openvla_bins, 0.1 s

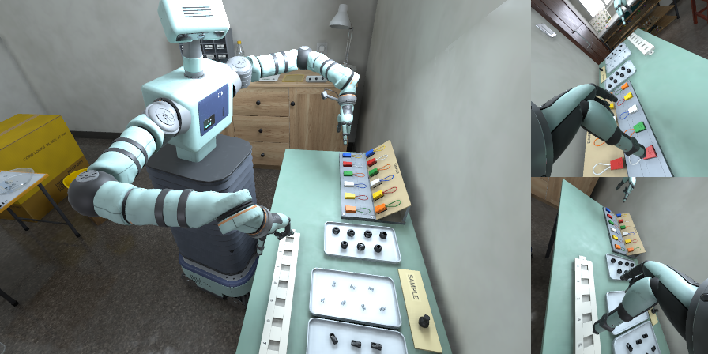R 27 156 651, 6 78 62, 82 -40 42, 59, tips 13 -10 103, 13 86 105, 6 37 63. L 287 -152 1009, 1 80 60, -2 -60 80, 61, tips 13 11 103, 13 -89 104, 6 -36 63. Base. Camera 688, -6 -78 -62

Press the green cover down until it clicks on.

128 128 128 128 128 128 192 128 128 128 128 128 128 128 128 128 116 118 140 128 124 123 192 128 128 128 128 128 128 128 128 128 128 128 128
